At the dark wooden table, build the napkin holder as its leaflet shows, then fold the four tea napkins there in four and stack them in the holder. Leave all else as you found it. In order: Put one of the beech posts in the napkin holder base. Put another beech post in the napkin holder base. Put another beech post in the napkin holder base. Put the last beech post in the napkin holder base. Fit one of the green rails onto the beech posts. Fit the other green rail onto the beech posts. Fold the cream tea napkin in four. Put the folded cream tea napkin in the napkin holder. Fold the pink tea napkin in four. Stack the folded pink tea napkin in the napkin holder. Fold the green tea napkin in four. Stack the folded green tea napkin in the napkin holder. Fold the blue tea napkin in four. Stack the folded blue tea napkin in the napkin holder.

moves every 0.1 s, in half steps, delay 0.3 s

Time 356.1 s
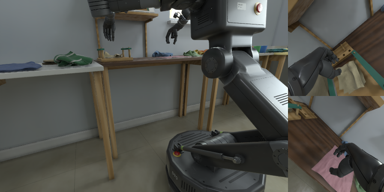C519 R558487536491599511441486580047t515516624i524578625m506578625r490540566l479539560e649411527 L449479514497600508535509407027t515474625i521433625m504432625r488432622l472430609e462453411

hold
L502506492
L500518484498498499500
L496534473495496497500
L496542466493494496500
L496548461492494498500
L496548461494494499500
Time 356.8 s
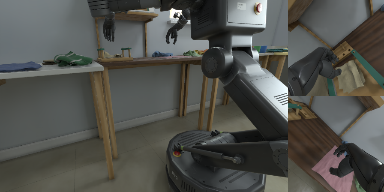C519 R558487536491599511441486580047t515516624i524578625m506578625r490540566l479539560e649411527 L448481513497600508535509407027t515474625i521433625m504432625r488432622l472430609e462454410

L495550463492494498500
L496552466493494496500
L500556475
L502558483498498499500
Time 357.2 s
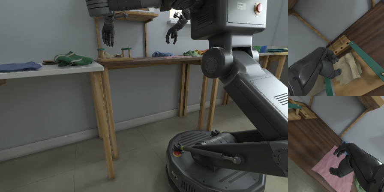C519 R558487536491599511441486580047t515516624i524578625m506578625r490540566l479539560e649411527 L447490506498600503539504408027t515474625i521433625m504432625r488432622l472430609e462455404

L503548490
L503536495
L503518499
L503506499
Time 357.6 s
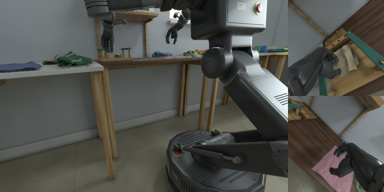C519 R558487536491599511441486580047t515516624i524578625m506578625r490540566l479539560e649411527 L447501501500600500541500409027t515474625i521433625m504432625r488432622l472430609e462456400

hold
hold
hold
L505498498
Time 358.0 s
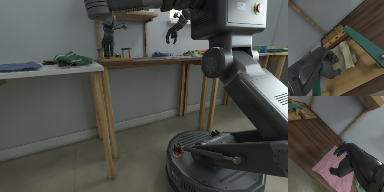C519 R558487536491599511441486580047t515516624i524578625m506578625r490540566l479539560e649411527 L447506500500600500541500409027t515474625i521433625m504432625r488432622l472430609e462457399

L509498500
L516498500
L519496499
L522496498
L519496499
L521496500
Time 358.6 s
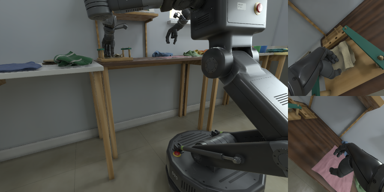C519 R558487536491599511441486580047t515516624i524578625m506578625r490540566l479539560e649411527 L448506500500600500541500409027t515474625i521433625m504432625r488432622l472430609e462457399

L521496500
L519496499
L514498499
hold
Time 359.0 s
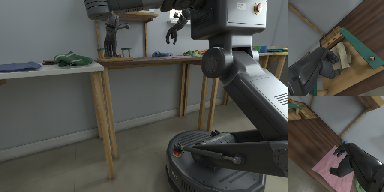C519 R558487536491599511441486580047t515516624i524578625m506578625r490540566l479539560e649411527 L451506500500600500541500409027t515474625i521433625m504432625r488432622l472430609e462457399

hold
hold
hold
L503496499
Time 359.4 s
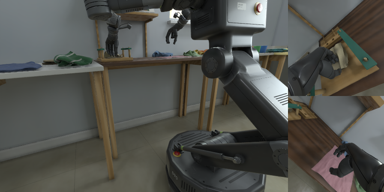C519 R558487536491599511441486580047t515516624i524578625m506578625r490540566l479539560e649411527 L454506500500600500541500409027t515474625i521433625m504432625r488432622l472430609e462457399

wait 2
L506496501
L511496501
L515496501
L519498503
L520498504
L519498503
L515496501
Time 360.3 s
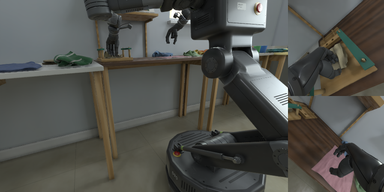C519 R558487536491599511441486580047t515516624i524578625m506578625r490540566l479539560e649411527 L455506501500600500541500409027t515474625i521433625m504432625r488432622l472430609e462458399

L513496500
hold
hold
hold
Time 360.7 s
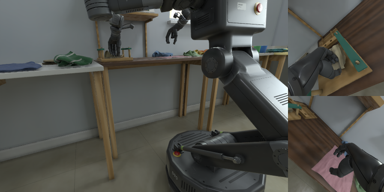C519 R558487536491599511441486580047t515516624i524578625m506578625r490540566l479539560e649411527 L458506501500600500541500409027t515474625i521433625m504432625r488432622l472430609e462458400

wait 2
L501484498t500505500i500494500m500495500r500495500l500494500
L501468498t500510500i500489500m500490500r500490500l500489500
L498446499e497482501
L501432498i500495500
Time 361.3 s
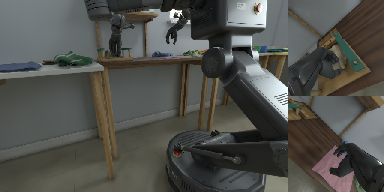C519 R558487536491599511441486580047t515516624i524578625m506578625r490540566l479539560e649411527 L459506501500600500541500409027t515474625i521433625m504432625r488432622l472430610e462458400

L503424499
L508424502
L517426507
L526432510
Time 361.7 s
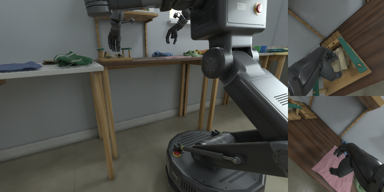C519 R558487536491599511441486580047t515516624i524578625m506578625r490540566l479539560e649411527 L458496501500600500541500409046t515483625i521422625m504423625r488422622l472420610e462455400

L541442518500502500500
L553456524500504500500
L563468527500506500500
L564478528499506502500
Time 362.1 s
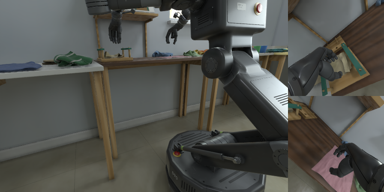C519 R558487536491599511441486580047t515516624i524578625m506578625r490540566l479539560e649411527 L462483503500600500541500409047t515484625i521422625m504422625r488422622l472419610e462453404

L556484523499506502500
L542488519
L525492509
hold
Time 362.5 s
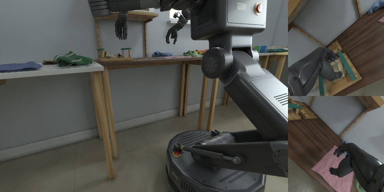C519 R558487536491599511441486580047t515516624i524578625m506578625r490540566l479539560e649411527 L472477508500600500538500408047t515484625i521422625m504422625r488422622l472419610e462453412

hold
hold
Rt500499500i500501500
Rt500493501i499508501m500504500r500499505l500500501
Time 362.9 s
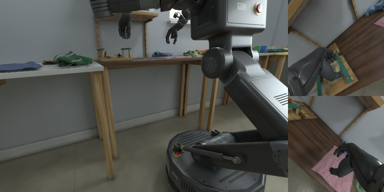C519 R558487536491599511441486580047t515516624i524578625m506578625r490540566l479539560e649411527 L476476510499600500537500407047t515484625i521422625m504422625r488422622l472419610e462453416

Rt500484501i498515501m499514501r499501525l501497513
Rt500477499i497523499m498522500r497526550l499509537
Rt500480498i498520498m498523500r497557548l493542546
Rm499515499r499556527l491562528
Rt500495499r500536505l495550505
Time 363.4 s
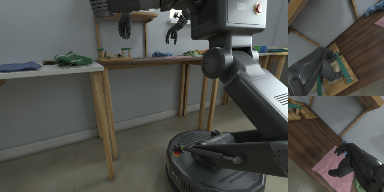C519 R558487536491599511441486580069t515504625i523590627m506587626r490538584l480536569e649411527 L476477510499600500537500407047t515484625i521422625m504422625r488422622l472419610e462453416

Rr500518498l499526493
Rr500510498l500510495
R505498503t500505501i500494501m500494500r500495499l500493503 L509498505500502500500e500494504
R513500509498500499500t500511501i500489501m500489500r500488500 L523500512
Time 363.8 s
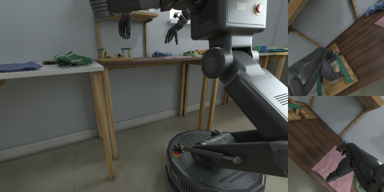C519 R558487536491599511441486580096t515488623i521604625m504606625r488599623l472597606e649411527 L476477510499600500537500407047t515484625i521422625m504422625r488422622l472419610e462453416

R523500520t500514501i500490500m500488500r500488500l501490504 L544502524500504500500
R535502528496502498500t500513500i500494499m500488500r500488500l500492501 L563504534500504500500
R543502535495502497500t500512500i500493499m500488500r500488500l500490500 L573506542500506500500
R543502537495502497500t500512500i500490500m500488500r500488500l500495500 L578508545502506501500
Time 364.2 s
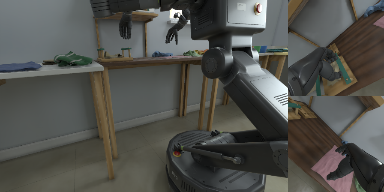C519 R559487537492599511441487580085t515496624i521594627m504598625r488595622l472592608e649412527 L478477511500600500536500407047t515484625i521422625m504422625r488422622l472419610e462452417

R541502538495502497500t500505500i500490500m500489500r500495500l500497500 L578508545503506499500
R542502536t500504500i500496500m500495500r500496500 L578510545501506498500
R542502536496502495500t500503500i500496500m500497500l500498500e535502494 L575508543500506500500e526502569
R543504537496502495500t500499500i500500499e533502493 L576510544500506500500e529500568
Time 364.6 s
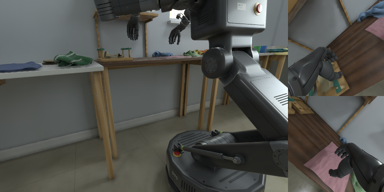C519 R566488544494599508442490581057t515512624i521584626m504583625r488581622l473582609e657413527 L492479520500600500533500405047t515484625i521422625m504422625r488422622l472419610e464454428

R542502536495502497500t500504500i500496500m500497500e532502492 L576508544502506501500
R543504535496502498500t500502500i500498500m500499500e536518497 L576514544500506500500
R542502536496502498500t500506500i500497500m500498500e539526499 L574516545500506500500
R542504536496502495500t500501500i500499500m500501500e536532501 L574520545500506500500
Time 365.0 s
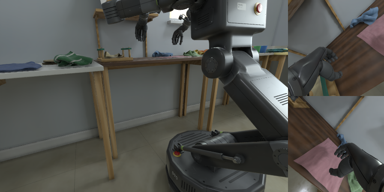C519 R574488551496600505442494582051t515513624i521580625m504578626r488578622l473580609e664414526 L506481528500600500529500404047t515484625i521422625m504422625r488422622l472419610e468455440

R541506538496502495500t500499500e528524499 L573522546500506500500
R536510538496502495500t500498500i500501500e522514498 L571522545500506500500
R534514539 L569520545503506499500
R529518539 L572520544503508499500
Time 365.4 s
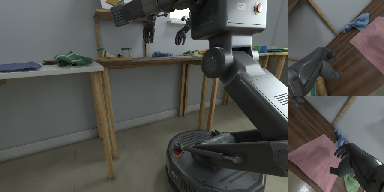C519 R582490558498600502443498582045t515517624i521577625m504577625r488578622l473580609e671418525 L520484537500600500525500403047t515484625i521422625m504422625r488422622l472419610e475456453

R525524538500502500500 L572522544
R520528538e507534508 L571522545500508500500
R516534534500502500500e505542512 L566526543
R514540528 L562538541500508500500
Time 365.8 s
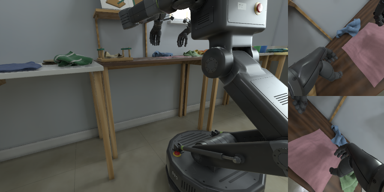C519 R588493566500600500444500583047t515516624i521578625m504578626r488578622l473580609e675421525 L533489546500600500521500402047t515484625i521422625m504422625r488422622l472419610e484458464

R509544521 L548552529
R504548509500500500500 L528568515
R501546503 L510572503e510534499
R498536499 L500560500e503526495
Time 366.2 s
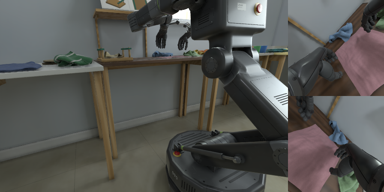C519 R591500572500600500445500583047t515516624i521578625m504578626r488578622l473580609e677428526 L546495555500600499517499401047t515484625i521422625m504422625r488422622l472419610e495460473

R499524497 L498538499
L499518497
hold
hold
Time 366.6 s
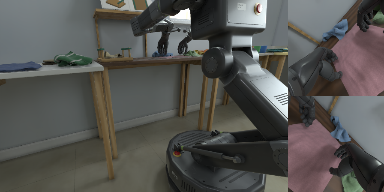C519 R592509574500600499445500583047t515516624i521578625m504578626r488578622l473580609e675432528 L548508556500600500516500401047t515484625i521422625m504422625r488422622l472419610e498466474

L499498497
hold
hold
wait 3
R496496498 L497496496
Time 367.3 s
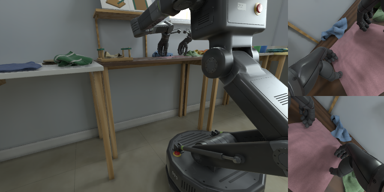C519 R592510573500600499445500583047t515516624i521578625m504578626r488578622l473580609e675433528 L548510556500600500516500401047t515484625i521422625m504422625r488422622l472419610e498467473

R495496497 L496496498
hold
hold
L499498497
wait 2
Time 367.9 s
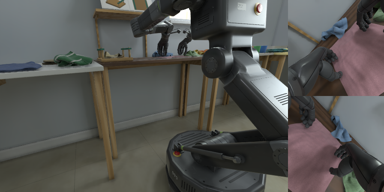C519 R591509573500600499445500583047t515516624i521578625m504578626r488578622l473580609e675433528 L548509556500600500516500401047t515484625i521422625m504422625r488422622l472419610e498467473

R501506498 L497508496
R501516498 L497516496
R501524498 L498524495
R499524497 L500524496
R500518496501500498500 L500520496
R500512496 L499512497
hold
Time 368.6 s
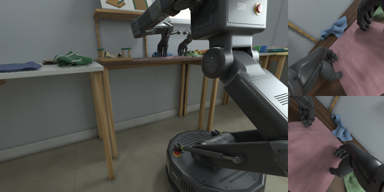C519 R591512573500600499445500583047t515516624i521578625m504578626r488578622l473580609e675434529 L548512556500600500516500401047t515484625i521422625m504422625r488422622l472419610e498469473

R499508497
R499508497498500499500 L499510497
Rm499500500 Lt501501500
L499508497m500499501
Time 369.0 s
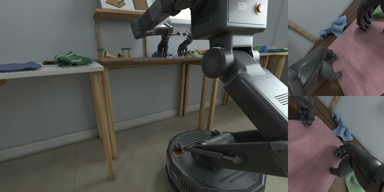C519 R591513573500600500445500583047t515516624i521578625m504578625r488578622l473580609e674435529 L548513556500600500516500401047t515484624i521422625m504422625r488422622l472419610e498470473

R502506496
hold
Li501499500
Rt501500500m500501501 Lm501499501
Ri501500500 Lt501500500m501498501
hold
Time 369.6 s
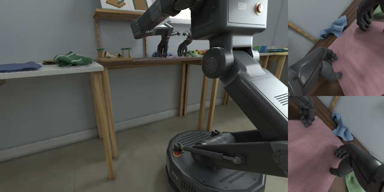C519 R591513574500600500445500583047t515515624i521578625m504577625r488578622l473580609e674435529 L548513556500600500516500401047t515485624i522423625m504423625r488422622l472419610e498470473

Rt501505500i500495500m500496500r500495500l500496500 Lt500495500i500504500m500504500r500505500l500504500
L500506496
Ri500495500m500495500r500495500l500496500 Li499505500m500505500r500505500
Rt500505500i500495500m500496500r500495500l500496500 Lt500495500i499505500m500504500r500505500l500504500
Ri500495500m500496500r500495500l500496500 L499508497m500504500r500505500
Rt500505500i500495500m500496500r500495500l500496500 Lt500496500i500505500m500504500r500505500l500504500
R502508496t500505500i500495500m500496500r500495500l500495500 Lt501495500i500505500m500504500r500505500l500504500
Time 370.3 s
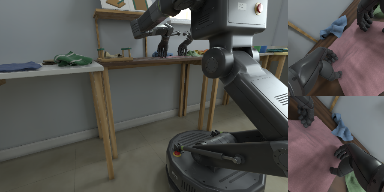C519 R591513573500600500445500583040t515518624i521574625m504573625r488573622l472576609e674435529 L548513556500600500516500401040t515481624i521426625m504427625r488428622l472423609e498470473

Rt500505500i500495500m500496500r500495500l500495500 Li500505500m500504500r500505500l500505500
Rt500506500i499494500m500496500r500495500l500495500 Lt501495500i500505500m499504500r500505500l500505500
R502508496t500506500i499494500m500496501r500495500l500494500 Lt500495500i500506500m499504500r500505500l500505500
Rt501506500i500493500m500496501r500495500l500494500 Lt500495500i500506500m500504500r500505500l500506500
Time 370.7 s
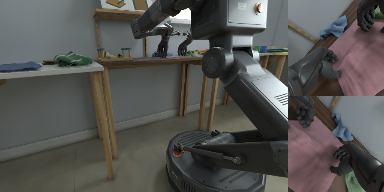C519 R591513573500600500445500583032t515521625i522570626m504568625r488566622l472570609e674435529 L548513556500600500516500401032t514478624i521430626m505432625r488434622l472429610e498470473

R502508496t501506500i500493500m500495500r500495500l500494500 L497508496t500494500i500507500m500505501r500505500l500506500
Rt500506499i500492499m500494499r500495500l500494500 Lt500494499i500507499m500505500r500505500l500506500
Rt500506500i499491499m500494500r500495500l500494500 Lt500494500i499508499m500505500r500505500l501506500
Rt500505500i499492499m500495500r500495500l501494500 Lt500495500i499507499m500506500r500505500l501506500
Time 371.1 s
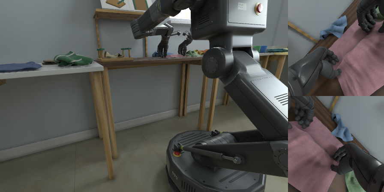C519 R591513574500600500445500583021t515527625i521565626m504563626r488560622l472562609e674435529 L548513556500600501516501401023t515474625i521435626m504437625r488441622l472436610e498470473

Rt500505500i500493499m500495500r500494500l501494500 Lt500496500i499506500m500505500r500505500l500506500
Rt500506500i500493500m500494500r500494500l500494500 Lt501495500i500506500m500505500r500505500l500506500
Rt500506500i500494500m500495500r500495500l500495500 Lt500494500i500505500m500505500r500505500l500506500
Rt500507500i500493499m500494500 L497510496t500494500i500507499m500505500
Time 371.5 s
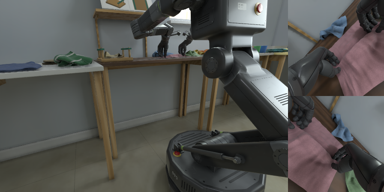C519 R591513573500600500445500583007t515534625i521557626m504555625r488553622l472555610e674435529 L548513556500600501516500401009t515467625i521442625m504444625r488447622l473444610e498470473

Rt500507498m500498499 Lt500492500i500507499m500506500
Rt501516495i499489496m501495498 Lt500497499i500508498m500503499
Rt502525490i498485494m501493496 Lt501487496i499508497m501504498
Rt503527489i498485493m501492496 L497510496t502478492i498513495m501507496
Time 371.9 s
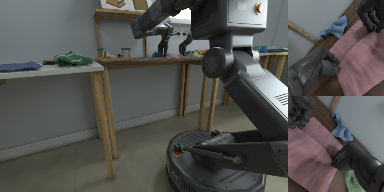C519 R591513573500600500445500583001t515536626i522552626m504551626r488548622l472549610e674435529 L548513556500600501516501401003t515465626i521446626m504448626r488452622l472450610e498470473

Lt502471489i498515494m501509496
hold
R504506497
hold
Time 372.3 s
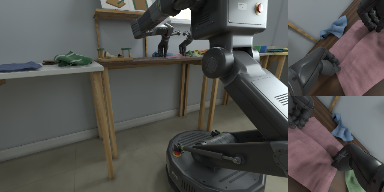C519 R591513573500600500445500583000t515536625i522549625m505551626r488547622l472549610e674435529 L548513556500600500516500401002t515465626i521447626m504449626r488453622l472451610e499470473

R503508499 L497508496t502471489
hold
hold
hold
hold
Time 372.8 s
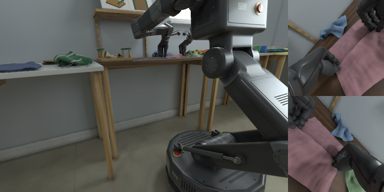C519 R591513573500600500445500583000t515536625i521549625m505551626r488547622l472549610e674435529 L548513556500600500516500401002t515465626i522448626m504450626r488453622l472451610e499470473

hold
hold
L498508499
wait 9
R504502497 L496502498
R504492497 L497492496
R501482498 L499482497
R501470498 L499472497
R500460496 L497460496
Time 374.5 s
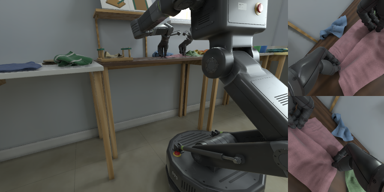C519 R591513573500600500445501583000t515536625i521549625m505551626r488547622l472549610e674435529 L548513556500600500516500401000t516463625i522449626m504451626r488453622l472451610e499470473

R500456496 L497456496
R499454497 L497454496
R501454498 L498454499
R501456498 L499458497
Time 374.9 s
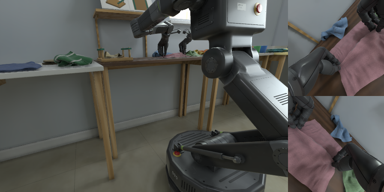C519 R591509573501600499445501583000t514536625i521549625m505551626r488547622l472549610e675433528 L548509556500600500516500401000t516463625i522449626m504451626r488453622l472451610e498468473

R501464498 L499464497
R499478497 L497478496
hold
hold
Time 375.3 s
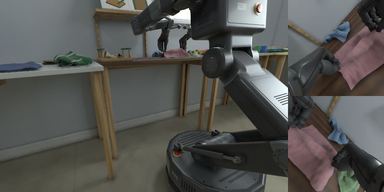C519 R591501573500600500445501584000t514536625i521549625m505551626r488547622l472549610e676429527 L548500556500600500516500401000t516463625i522449626m504451626r488453622l472451610e498464474

hold
hold
R497484496 L498486495
R497470494 L495470493
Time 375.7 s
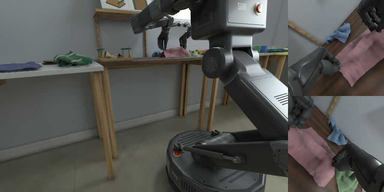C519 R591498573501600500445501583000t514536625i521549625m505551626r488547622l472549610e677428527 L548498556500600500516500401000t516463625i522449626m504451626r488453622l472451610e498463474

R491450488e497476494 L491450488500498500500e489470499
R485442482e495468493 L484442480
R472444471502498501500 L473448467500498500500
R465456460 L463458455
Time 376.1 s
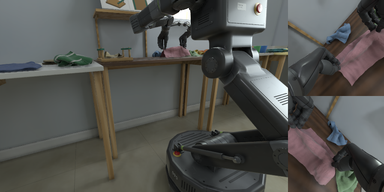C519 R591496573501600500445501584000t514536625i521549625m505551626r488547622l472549610e677428526 L548496556500600500516500401000t516463625i522449626m504451626r488453622l472451610e498462474

R456470451500498500500 L455472448500498500500
R453478449500498500500 L454480447
R451484448 L453486445500498500500
R452486446500498500500 L451486444
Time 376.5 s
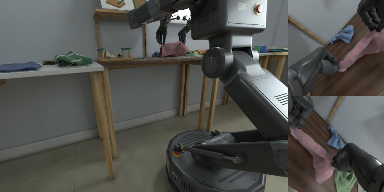C519 R587486568500600500444500583000t514536625i521549625m505551626r488547622l472549610e675422525 L544486551500600500517500402000t516463625i522449626m504451626r488453622l472451610e493457472

R450484445 L451484444500498500500
R452484446500498500500e457478504 L453486445
R452486446e455478503 L453486445
R452490446e455480503 L453490445498498499500
